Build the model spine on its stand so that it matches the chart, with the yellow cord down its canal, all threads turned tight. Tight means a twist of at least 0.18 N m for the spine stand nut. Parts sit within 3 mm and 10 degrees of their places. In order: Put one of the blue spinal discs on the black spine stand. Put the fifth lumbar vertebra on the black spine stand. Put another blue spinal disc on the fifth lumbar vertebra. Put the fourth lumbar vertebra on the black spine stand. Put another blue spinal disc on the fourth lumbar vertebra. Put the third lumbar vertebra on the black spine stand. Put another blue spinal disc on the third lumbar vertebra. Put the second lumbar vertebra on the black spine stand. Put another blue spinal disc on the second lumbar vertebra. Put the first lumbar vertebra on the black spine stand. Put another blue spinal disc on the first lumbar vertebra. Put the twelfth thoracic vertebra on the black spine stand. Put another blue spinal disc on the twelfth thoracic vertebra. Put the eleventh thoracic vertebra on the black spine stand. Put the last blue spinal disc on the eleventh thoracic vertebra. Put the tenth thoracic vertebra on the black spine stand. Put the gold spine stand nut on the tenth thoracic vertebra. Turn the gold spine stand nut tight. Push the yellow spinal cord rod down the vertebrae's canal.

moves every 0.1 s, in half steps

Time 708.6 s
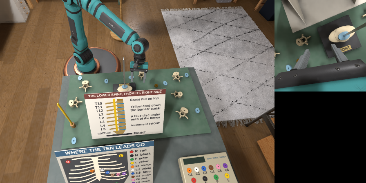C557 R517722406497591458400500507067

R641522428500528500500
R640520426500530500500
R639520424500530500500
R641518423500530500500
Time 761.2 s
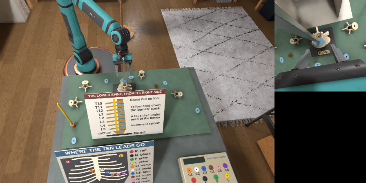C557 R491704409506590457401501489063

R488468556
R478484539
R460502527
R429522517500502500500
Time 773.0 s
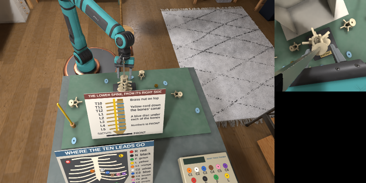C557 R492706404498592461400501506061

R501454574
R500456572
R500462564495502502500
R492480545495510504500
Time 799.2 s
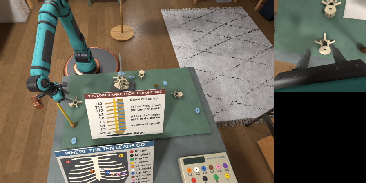C557 R407732380537591517542501409061

R498522481498534501500
R500516489
R498510496500510500500
hold
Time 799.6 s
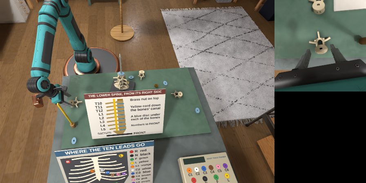C557 R407735377539592511528500404061

hold
hold
R502508504
R504522505499498498500
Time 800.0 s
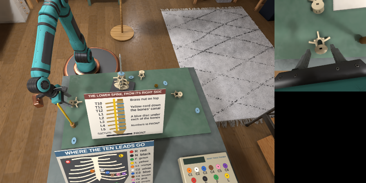C557 R407736377539591511527501404061

R504538505
R503544503
R502538504
R502528504
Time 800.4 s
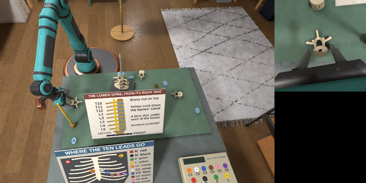C557 R408743377540591512528500404061

R499514503
hold
hold
hold
hold
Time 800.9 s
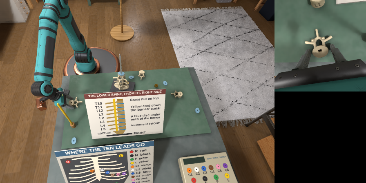C557 R407744377539591511528500404061

R501498502498500501480
hold
hold
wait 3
R499492503
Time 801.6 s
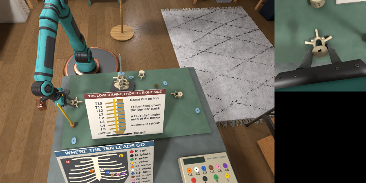C557 R408745377539591511528500404045

R499482503
R501462508501494502500
R507436515501486502500
R518406529499468503500
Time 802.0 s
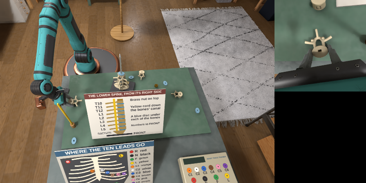C557 R408740378538592512530500405045

R530382546497448503500
R541368561496428506500
R551364569496414506500
R556364571496404506500
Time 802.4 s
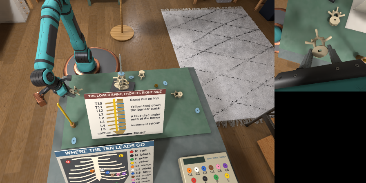C557 R413721386529593522560500420045

R560368570495398504500
R565372565495396504500
R567380560496396502500
R570386552496396502500
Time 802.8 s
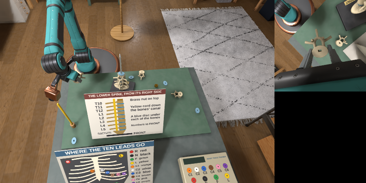C557 R423700396511595530594500466045

R569394546497394499500
R570400539497394499500
R570406534499394498500
R572412529500396500500
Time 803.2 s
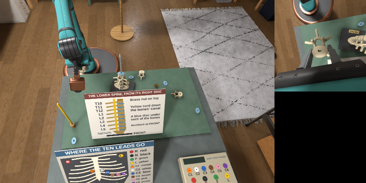C557 R435684403492595529597500526045

R572418524500396500500
R573424520500396500500
R571430516503396501500
R571436512503396501500
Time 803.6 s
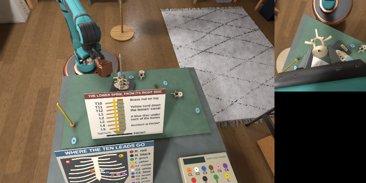C557 R446671406477595520565501576045

R571442507503396503500
R570448505502396504500
R570452505500396504500
R570458504500396504500
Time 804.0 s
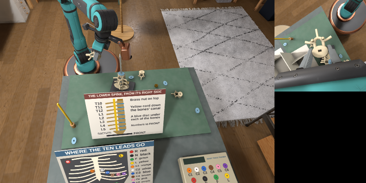C557 R458663406467594504512500599045

R570462504500394504500
R569466502500394504500
R569470502498394505500
R569474502495396504500
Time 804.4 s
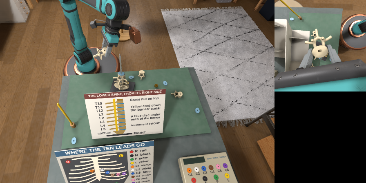C557 R469657407469594484453500589045

R569480502495398504500
R566484505495402502500
R560488506495410502500
R549494506495424502500
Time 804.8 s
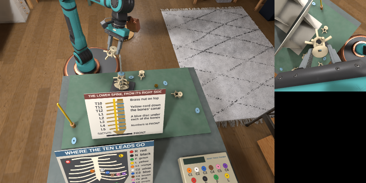C557 R480655407481592467413500550045

R540498506496438502500
R529504507496454500500
R520504506497468499500
R511504506497480499500
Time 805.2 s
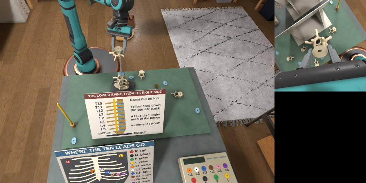C557 R486655407490591461403500524045

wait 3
R499498503
hold
hold
R501500502502500499500
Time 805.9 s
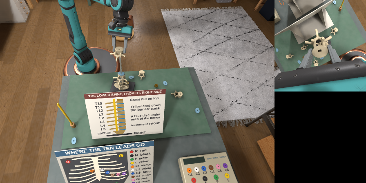C557 R487656407493591460402500517045

R503504503504500500500
R503508501
R501514502
R499516503502500499500
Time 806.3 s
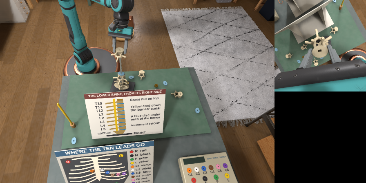C557 R487657407493592461402500517045

R499520503
R499526503
R501532502
R499542503496500500500
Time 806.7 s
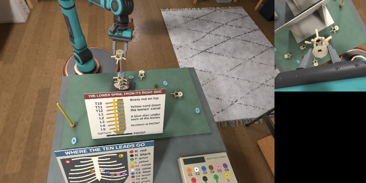C557 R487661407494592462402500517045

R500552504494500501500
R500570504
R500584504
R500596504499500498500
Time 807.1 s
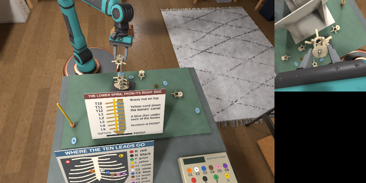C557 R487670407493591460402500517045

R500600504
R499600503
R501594502
R501580502
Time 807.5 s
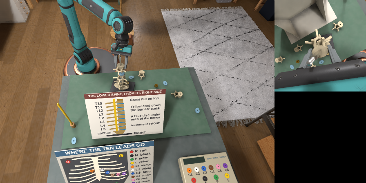C557 R487689407494591459402501518045

R502562504
R500542504
R500526504
hold
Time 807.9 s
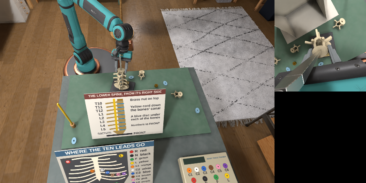C557 R487698407494591460402501518045

hold
hold
hold
R501498502500500500514
hold
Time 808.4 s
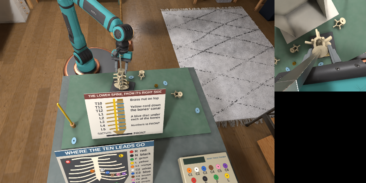C557 R487698407494591460402501517048

hold
hold
R500496504498500496500
R502492510498500490500
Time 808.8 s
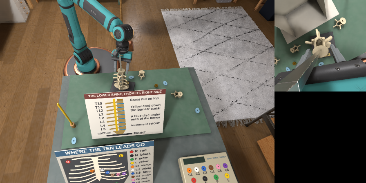C557 R487698407494591460402502517059

R505486520496500486500
R506478537497500488500
R509468553
R510460570
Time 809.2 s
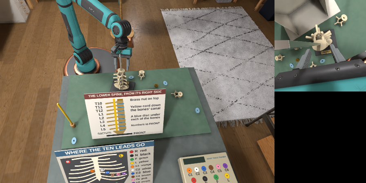C557 R488695413500591458402508518059

R511460572
R508464562
R514478546500504500500
R528496529500512500500
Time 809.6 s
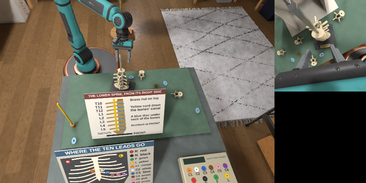C557 R490690422500591458402508518059

R556520517501524502500
R584544506501536502500
R607564500502546504500
R623576495500554504500
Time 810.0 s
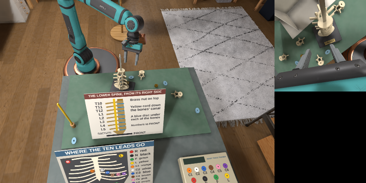C557 R501696423492591459406507534059

R630582496500558504500
R633584499500560504500
R634584501502560504500
R637584502502560504500
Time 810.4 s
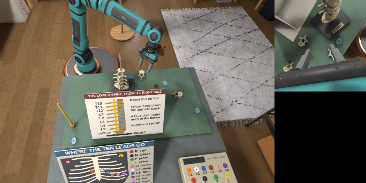C557 R525711423475591466426504567059

R637582502502560504500
R637580502502562504500
R631576502502558504500
R619570501503554503500
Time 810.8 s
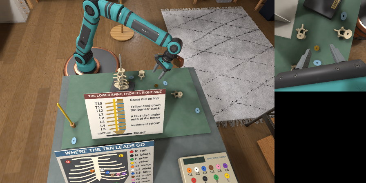C557 R548724423463590478452502588059

R601562500503544503500
R581552499503536501500
R559542500501526502500
R537532499500518500500
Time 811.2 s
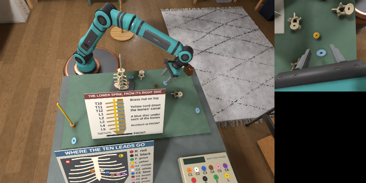C557 R561733423458590487471500596059

R518520501
hold
R501502502
hold
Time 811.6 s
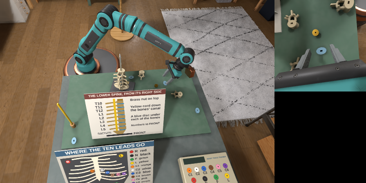C557 R562735423458590488474500597059

hold
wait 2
R497496499
hold
hold
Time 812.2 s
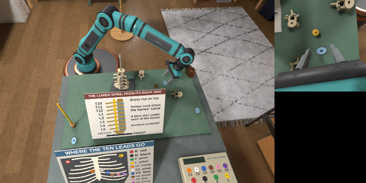C557 R562735422458590488474500597059

R497512499500500500497
R497526499
R497542499
R499548498
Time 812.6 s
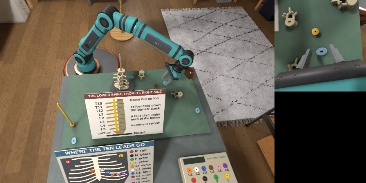C557 R562740422458590489474500597056

R498542501
R498532501
hold
hold
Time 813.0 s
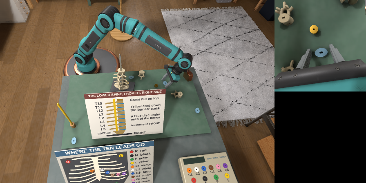C557 R562745422458590489474500597056

hold
hold
R500498500500500500480
hold
hold
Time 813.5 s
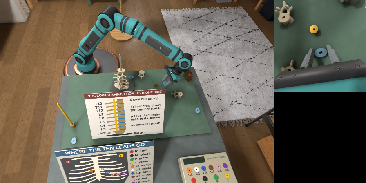C557 R562745422458590489474500597040

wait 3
R499492503
R499482503
R492460501500496500500
R481434497500490500500
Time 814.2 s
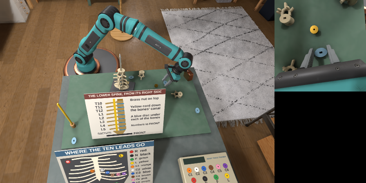C557 R562743422458590488474500596040

R460406494500480500500
R436384489500468500500
R416370490500460500500
R403366489500456500500
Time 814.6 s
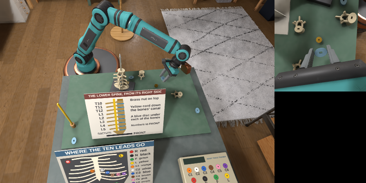C557 R554727420460590482459500591040

R397366491500456500500
R396368492500456500500
R395368495500458500500
R395368495498460501500
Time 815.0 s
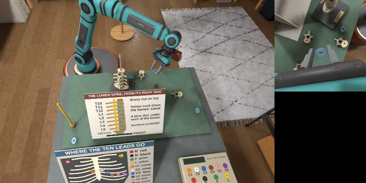C557 R537705419466590473438500578040

R395368495498462501500
R395368495498464501500
R394368493500464500500
R393370491500466500500
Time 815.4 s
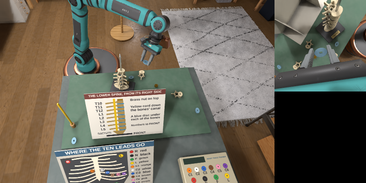C557 R523687418472590467424500565040

R390374484500464500500
R387380479498462501500
R390392471498460501500
R397408465498458501500
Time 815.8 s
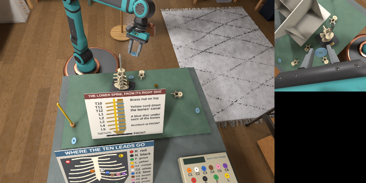C557 R502665414481590461411500545040

R410430462498460501500
R424454462498462501500
R441474467498470501500
R460492479498478501500
